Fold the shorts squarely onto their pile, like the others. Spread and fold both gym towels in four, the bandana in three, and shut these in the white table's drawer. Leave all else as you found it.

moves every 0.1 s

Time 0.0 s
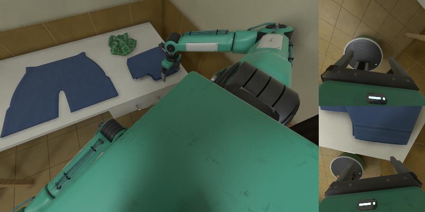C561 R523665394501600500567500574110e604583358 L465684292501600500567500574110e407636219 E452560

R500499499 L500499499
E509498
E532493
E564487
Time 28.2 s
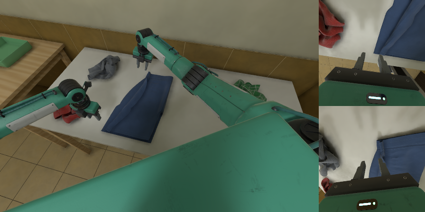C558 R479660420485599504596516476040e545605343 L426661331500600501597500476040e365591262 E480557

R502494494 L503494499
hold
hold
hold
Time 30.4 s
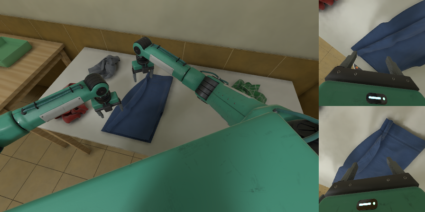C558 R482661397492600499590508543090e559615339 L447662338500600500590500543090e378599275 E480557

R503504486501484498500 L514504503500484500500e512506508
R503505487501484498500 L514504502500484500500e511506507
R502505487501484498500 L513505501500484500500e511508506
R502505488501484498500 L512505501500484500500
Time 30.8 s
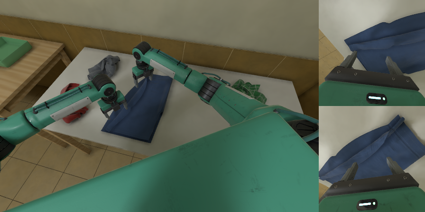C558 R483664391495600499576504564090e562616338 L453664340500600500577500564090e383602277 E480557

R502505489501484498500 L512505501501484500500
R503506489500485498500e503497501 L511506501501484500500
R502507489500485498500 L511506501500484500500
R502507491501484498500 L511507501500485500500
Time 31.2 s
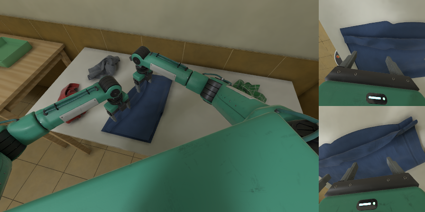C558 R484667387499600499559501581090e564616338 L458668340500600500559500581090e388607279 E480557

R503509491501485499500 L510508501501486500500
R503510492501488499500 L509510500500488500500
R506516492500493499500 L510516497500493500500
R508522494 L510522495
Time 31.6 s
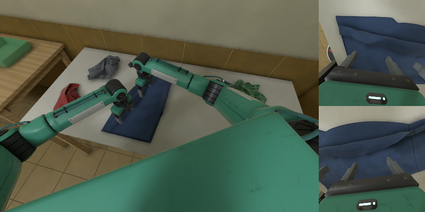C558 R486674384500600500546500589090e566618337 L462674340500600500546500589090e392611279 E480557

R507526496 L506526495
R503525498 L502525497e505508498
R501515499 L500515498
R500504499 L500504499
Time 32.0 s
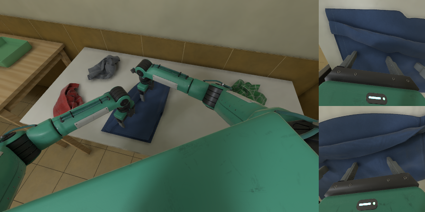C558 R487682384500600500546500589090e567621335 L463682339500600500547500588090e394615278 E480557

hold
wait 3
R499499499
hold
hold
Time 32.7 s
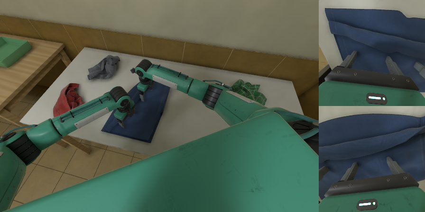C558 R487682384500600500546500589090e566621335 L463682339500600500547500588090e394615278 E480557

hold
R495500502 L495500502
R490502505 L490502505
R488501505 L488501506
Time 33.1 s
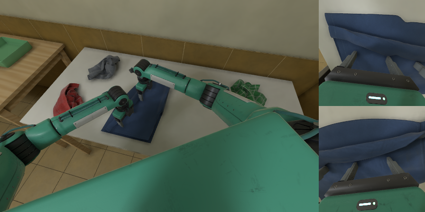C558 R484683385500600499546500589090e563621335 L461683341500600500547500588090e394614278 E480557

R488499505 L488500505
R488498505 L488499505
R489499505 L488499505
R489499505 L488499505
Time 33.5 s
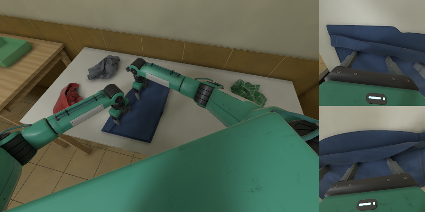C558 R479683388500600499546500589090e557619336 L455683344500600500547500588090e392613277 E480557

R488498506 L488499505
R488498506 L489498505
R489498505 L488498505
R488497505 L488498505
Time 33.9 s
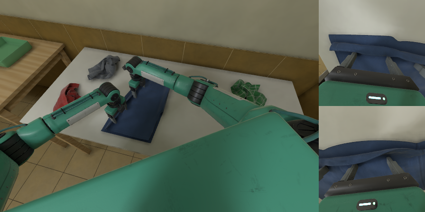C558 R474683391500600500546500589090e550617337 L450683346500600500547500588090e390612276 E480557

R488496505 L488497506
R489497505 L489497506
R490497505 L490497505
R494497503 L494497502
